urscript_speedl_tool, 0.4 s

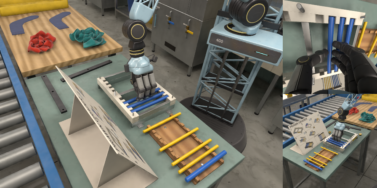R 34 587 721, 16 96 -22, 54 -28 -79, 9, tips 0 -17 175, 30 15 178, 0 15 178, -30 15 177. Base. Camera 1415, 3 63 77, 100 -5 0

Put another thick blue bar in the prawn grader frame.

speedl(in_tool([0.001, -0.001, 0.002, 0.00, 0.00, 0.00]), a=5)
rq_move(241)
set_thumb([0.000, -0.038, 0.015])
set_index([0.000, 0.024, 0.008])
set_middle([0.000, 0.027, 0.010])
set_ring([0.000, 0.021, 0.006])
set_base([0.000, 0.000, 0.000])
